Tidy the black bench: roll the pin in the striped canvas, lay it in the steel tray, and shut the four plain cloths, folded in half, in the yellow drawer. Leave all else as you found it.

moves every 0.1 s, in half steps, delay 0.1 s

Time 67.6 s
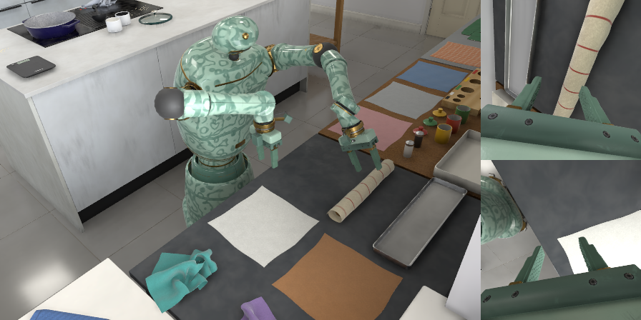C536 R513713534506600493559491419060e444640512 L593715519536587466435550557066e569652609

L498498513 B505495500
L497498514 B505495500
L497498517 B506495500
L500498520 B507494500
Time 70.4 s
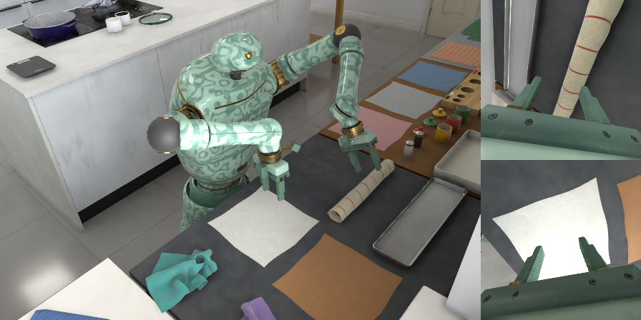C536 R515713493506600494559491419060e445640471 L593715519536587466435550557066e585634602

L498500533 B512489500
L498500533e501490524 B512489500
L498498533e500488525 B512489500
L497498531 B512489500
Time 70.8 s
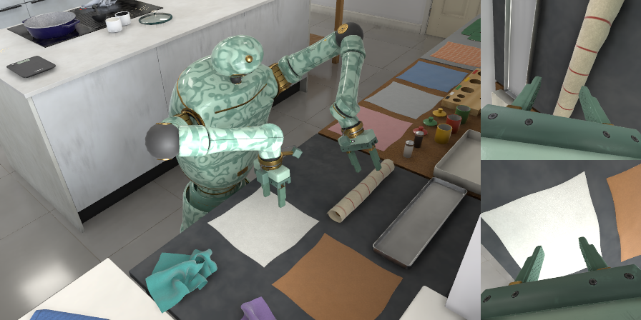C536 R515713486506600494559491419060e446640464 L593715519536587466435550557066e587632600

L497500531 B511490500
L498500530 B510490500
L497498528 B510490500
L497498525 B510491500
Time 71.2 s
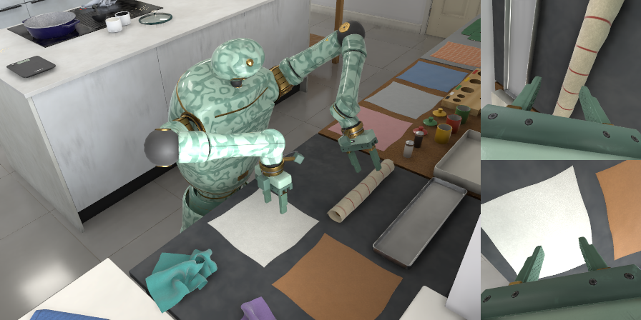C536 R516713479506600494559491419060e446640458 L593715519536587466435550557066e587631599

L497500525 B509491500
L500500525 B508492500
L498496524 B508492500
L498498521 B508493499
